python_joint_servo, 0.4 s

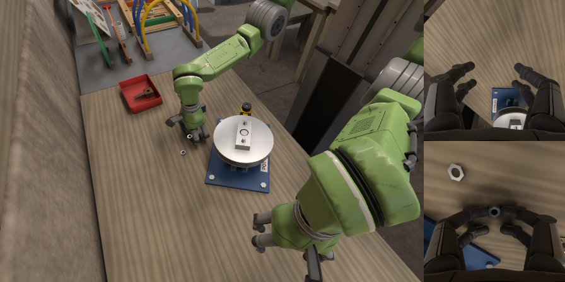R joints -10 -8 34 57 149 100 -117, 457 -129 797, 0 0 -100, 11 -99 0, 17, tips 18 -16 130, 18 17 130, -18 17 130, -18 -17 130. L joints 17 -11 55 66 125 141 -110, 473 316 976, 0 0 -100, 78 -62 0, 69, tips 18 42 146, 18 -43 147, -18 -43 146, -18 43 146. Torso joints 835. Base. Camera 635 324 1416, -29 -52 -80, -87 49 0
right.servo_j([-0.179, -0.144, 0.601, 0.999, 2.601, 1.750, -2.039])
right.gripper.move(0.017)
right.move_thumb(0.018, -0.016, 0.130)
right.move_index(0.018, 0.017, 0.130)
right.move_middle(-0.018, 0.017, 0.130)
right.move_ring(-0.018, -0.017, 0.130)
left.servo_j([0.292, -0.197, 0.958, 1.153, 2.182, 2.463, -1.923])
left.gripper.move(0.069)
left.move_thumb(0.018, 0.042, 0.146)
left.move_index(0.018, -0.043, 0.147)
left.move_middle(-0.018, -0.043, 0.146)
left.move_ring(-0.018, 0.043, 0.146)
torso.move(0.835)
base.move(0.000, 0.000, 0.000)

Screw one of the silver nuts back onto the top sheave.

right.servo_j([-0.179, -0.142, 0.598, 0.995, 2.603, 1.745, -2.039])
right.gripper.move(0.018)
right.move_thumb(0.018, -0.018, 0.131)
right.move_index(0.018, 0.016, 0.131)
right.move_middle(-0.018, 0.009, 0.130)
right.move_ring(-0.018, -0.009, 0.130)
left.servo_j([0.291, -0.195, 0.957, 1.151, 2.182, 2.463, -1.922])
left.gripper.move(0.070)
left.move_thumb(0.018, 0.043, 0.146)
